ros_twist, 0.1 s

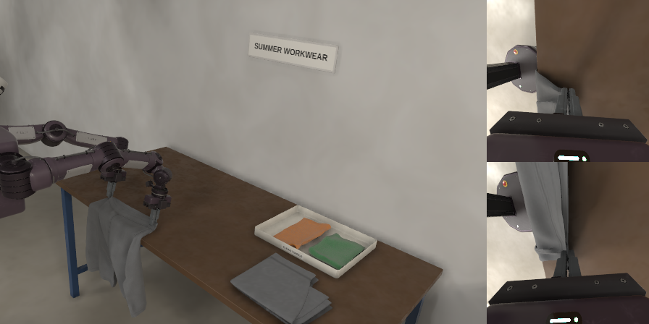R 602 -187 835, -24 0 -97, 97 0 -24, 3. L 604 158 835, -24 0 -97, 97 -1 -24, 3. Base. Camera -350 -1482 1757, 71 61 -36, 67 -74 8

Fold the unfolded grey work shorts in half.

right_twist: {linear: {x: 0.000, y: 0.000, z: 0.000}, angular: {x: 0.00, y: 0.00, z: 0.00}}
right_gripper: {position: 0.003}
left_twist: {linear: {x: 0.000, y: 0.000, z: 0.000}, angular: {x: 0.00, y: 0.00, z: 0.00}}
left_gripper: {position: 0.005}
cmd_vel: {linear: {x: 0.000, y: 0.000}, angular: {z: 0.00}}
